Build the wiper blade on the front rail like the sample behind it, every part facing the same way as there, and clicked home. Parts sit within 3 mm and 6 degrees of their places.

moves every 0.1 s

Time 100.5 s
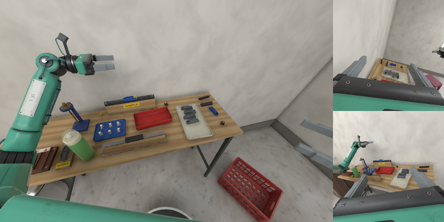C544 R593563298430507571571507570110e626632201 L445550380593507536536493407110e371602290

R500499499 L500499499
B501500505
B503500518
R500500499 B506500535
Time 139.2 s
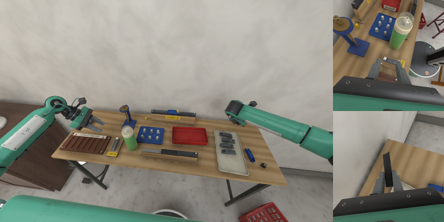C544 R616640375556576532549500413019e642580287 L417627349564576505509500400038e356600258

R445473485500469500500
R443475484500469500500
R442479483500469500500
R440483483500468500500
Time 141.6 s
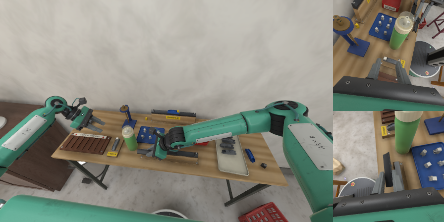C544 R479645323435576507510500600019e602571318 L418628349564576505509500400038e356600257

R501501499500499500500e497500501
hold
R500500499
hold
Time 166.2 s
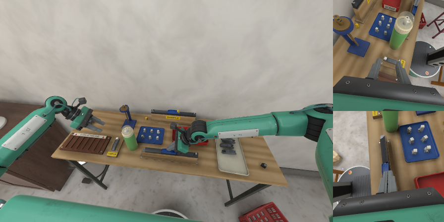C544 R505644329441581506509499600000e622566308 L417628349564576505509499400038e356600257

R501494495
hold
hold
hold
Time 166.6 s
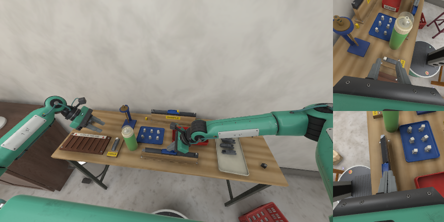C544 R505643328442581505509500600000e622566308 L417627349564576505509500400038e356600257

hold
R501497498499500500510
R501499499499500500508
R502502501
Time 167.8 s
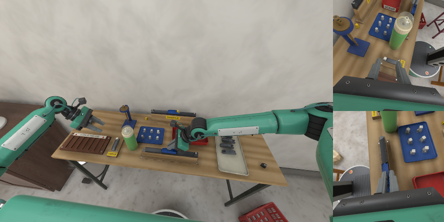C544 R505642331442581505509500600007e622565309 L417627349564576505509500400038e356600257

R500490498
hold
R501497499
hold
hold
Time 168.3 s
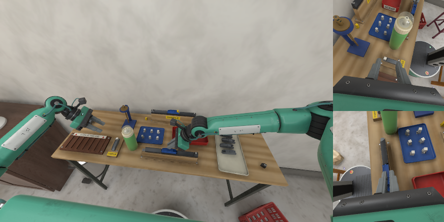C544 R505640330442581505509500600007e622564308 L417627349564576505509500400038e356600257

R500499499501500501531
hold
R501499498500500500500
hold
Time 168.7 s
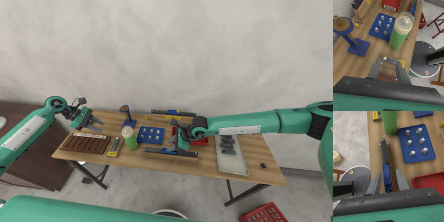C544 R505640330442581505509500600038e623564308 L417627349564576505509500400038e356600257

R501497499e499497501
R507486498500503500500e506488497
R516475497500509500500
R536481495500520500500
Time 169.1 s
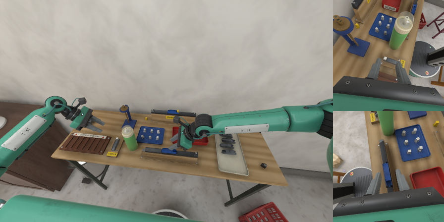C544 R510633330443581510517500598038e626559306 L417627349564576505509500400038e356600257

R554494493500529500500
R564504491500534500500
R566507491500535500500
R565508491500535500500e538520445
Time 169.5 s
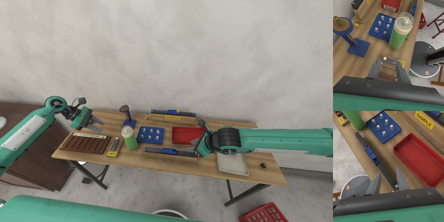C544 R535635327453581536561500579038e645565287 L417627349564576505509500400038e356600258

R565508491500535499500e533514446
R565508491500536499500e527510449
R566509490500536499500e522506452
R566508489501535499500e519502454
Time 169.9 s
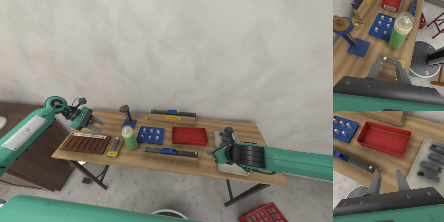C544 R562638324477581554592500539038e658570265 L417628349564576505509500400038e356600258

R566508489501535499500e516501456
R567508488500535499500e512497461
R567508487500535500500e510494463
R566508486500535500500e508493467
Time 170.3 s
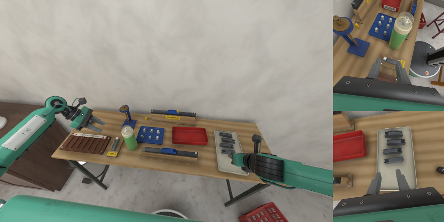C544 R590641320506581559599500490038e664569247 L417627349564576505509500400038e356600258

R566508486500535499500e507493471
R566508486500535499500e504493477
R565508485500535499500e503492481
R559506485500532499500
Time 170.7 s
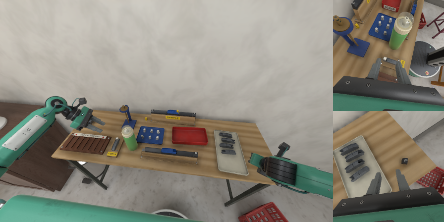C544 R617645315533581548582500443038e666566236 L417628349564576505509500400038e356601258

R550505487500527499500
R530503492500516500500
R511501497500506500500
hold
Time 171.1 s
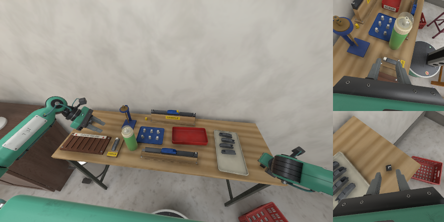C544 R628647313542581541569500428038e667564232 L417628349564576505509500400038e356600258

hold
R499499499
hold
R499499499
R498499499
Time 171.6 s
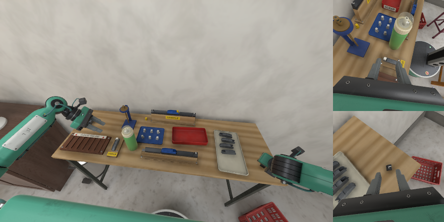C544 R628646313542581541570500428038e667564233 L417628349564576505509500400038e356600258

hold
hold
hold
R507510505
R514521511500501500500
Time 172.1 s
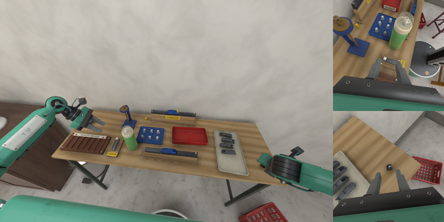C544 R628648314542581541570500428038e667565233 L417628349564576505509500400038e356600258

R517528515
R516527514500501500500
R512522509
R507517505
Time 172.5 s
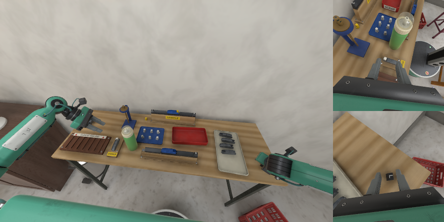C544 R634659319543581540569500427038e665568238 L417628349564576505509500400038e356600258

R503514502
R501512500
R501507499
R500502499
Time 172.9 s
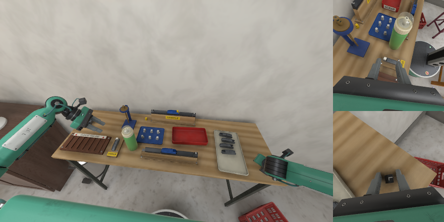C544 R635664320543581540569500427038e665570240 L417628349564576505509500400038e356600258

hold
hold
R500500499500500500463
hold
hold
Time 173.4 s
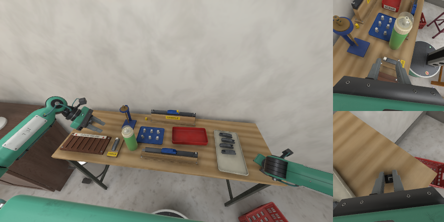C544 R635664320543581541569500427020e665570240 L417628349564576505509500400038e356600258

hold
R500497499
R498482499
R493465501500497500500
R476458503500490500500
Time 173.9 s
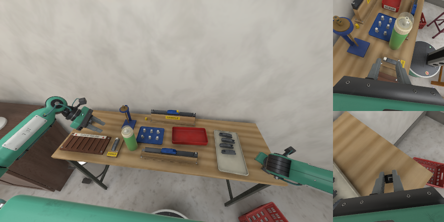C544 R634657320542581541570500428020e666568237 L417628349564576505509500400038e356600258

R458460506500482500500
R447464508500478500500e501494508
R443467509500476501500
R442469508500475501500
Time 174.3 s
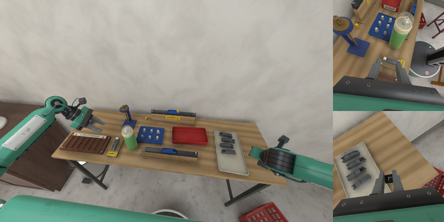C544 R614641323529581551587500451020e666565239 L417627349564576505509500400038e356600258

R441472507500475501500
R439475507500474501500
R437479507500474500500e493504534
R435483507500473500500e490503540
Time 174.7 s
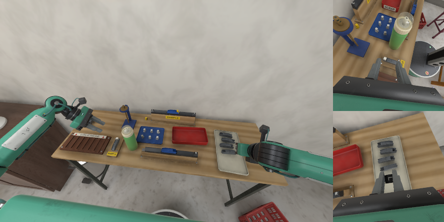C544 R589631326508581558599500486020e664566250 L417627349564576505509500400038e356600258

R434488506500473501500e487503543
R434493505500473501500e484505545
R434496505500473501500e480507547
R434498505500473501500e476506548
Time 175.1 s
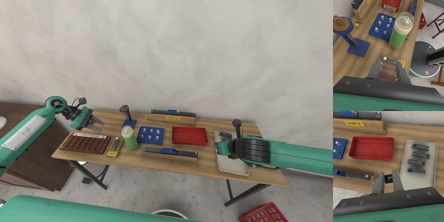C544 R561627328486581557597500525020e657569269 L417627349564576505509500400038e356600258

R434499504500473501500e473504548
R434501503500473501500e468504548
R434503503500473501500e467504546
R435504503500473501500e462502545
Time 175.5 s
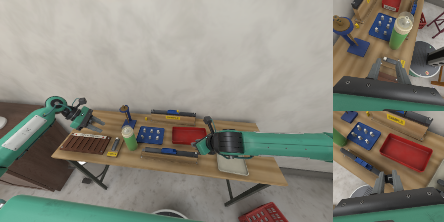C544 R534628329465581546580500560020e644570288 L417628349564576505509500400038e356600258

R436505503501473501500e460499543
R436507503501473501500e457499541
R437510502500473501500e454497539
R438512502500473501500
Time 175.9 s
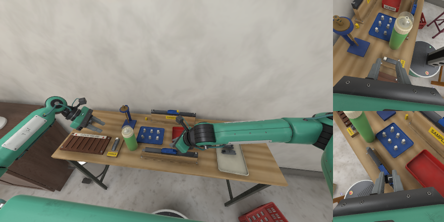C544 R507632330449581530551500586020e625570306 L417628349564576505509500400038e356600257

R439514502500474501500
R441517501500475501500e444499530
R446519501500478500500e446501525
R460520501501485500500e458507516
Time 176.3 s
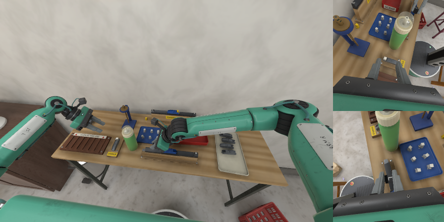C544 R482639330442581510517500599020e603570318 L417628349564576505509500400038e356600257

R476519500500492500500e473510508
R491512500500497501500e488507503
Re496502501
hold
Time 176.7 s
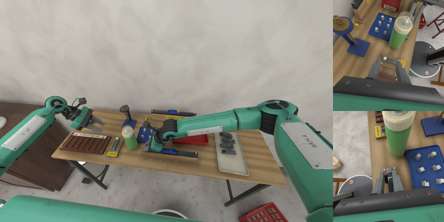C544 R475644331441581505509500600020e596572320 L417627349564576505509500400038e356600257

hold
hold
hold
hold
R502499499
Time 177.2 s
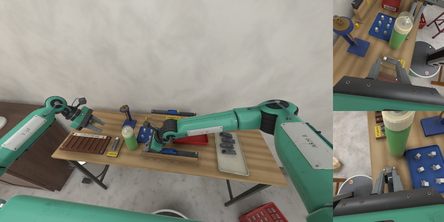C544 R475644331441581505510500600020e596572320 L417628349564576505509500400038e356600257

hold
hold
hold
R487500500
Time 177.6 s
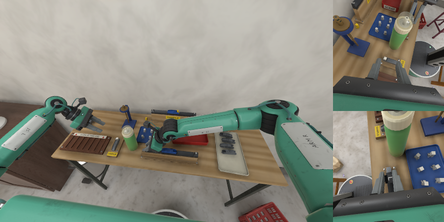C544 R475644331441581505510500600020e596572320 L417628349564576505509500400038e356600257

R474501502501499500500
R467504502
R471506502
R485510500
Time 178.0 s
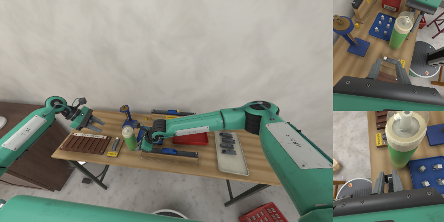C544 R463647332441581505509500600020e585575322 L417628349564576505509500400038e357600257

R499513499
R509510498
R511504498
R507500498
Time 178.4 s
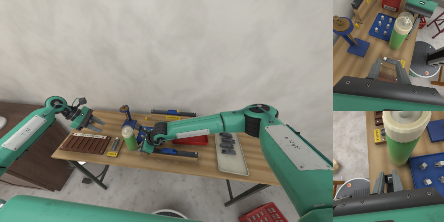C544 R465650332441581506509500600020e586578321 L417627349564576505509500400038e356600257

hold
hold
hold
R507499499
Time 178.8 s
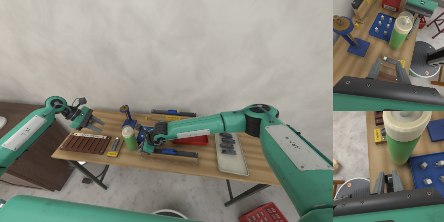C544 R466650332441581505509500600020e586578321 L417628349564576505509500400038e356600257

R512499498
R510502498
R504505498
R502508499e496500501
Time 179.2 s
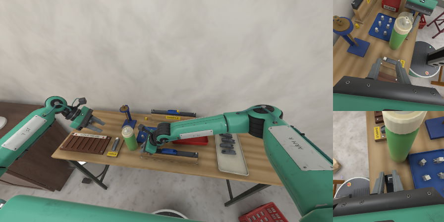C544 R468651332441580506509499600020e589578321 L417627349564576505509500400038e356600258

R502511499e496503500
R502514499
R502516499
hold
